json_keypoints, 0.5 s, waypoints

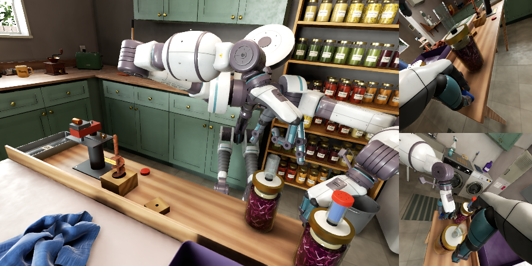R 714 -38 272, 0 3 -100, 72 69 2, 86, tips 22 -14 151, 22 130 153, 8 54 93. L 741 113 52, 0 -2 -100, -33 95 -2, 14, tips 21 -39 153, 30 -72 155, 6 -75 155. Camera 1233 -229 532, -91 -4 -41, -7 100 7
{"right": {"points": [713.5, -41.6, 392.3, 676.1, -74.6, 271.1, 752.0, -1.3, 273.7], "thumb": [21.7, -14.0, 151.5], "index": [21.7, 129.8, 152.6], "middle": [8.5, 54.4, 93.3]}, "left": {"points": [741.4, 114.8, 171.9, 735.8, 128.8, 51.6, 746.9, 96.6, 52.2], "thumb": [21.2, -39.1, 153.2], "index": [30.4, -72.4, 154.6], "middle": [6.1, -74.7, 154.8]}}

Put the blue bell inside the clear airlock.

{"right": {"points": [693.1, -54.8, 403.3, 661.8, -82.0, 282.3, 725.6, -20.4, 284.4], "thumb": [21.7, -1.0, 153.5], "index": [21.7, 116.8, 154.6], "middle": [8.3, 53.8, 92.8]}, "left": {"points": [741.5, 114.9, 198.9, 738.0, 122.4, 78.7, 745.0, 103.2, 79.1], "thumb": [22.2, -49.1, 151.1], "index": [29.7, -67.3, 153.0], "middle": [6.2, -70.9, 153.5]}}
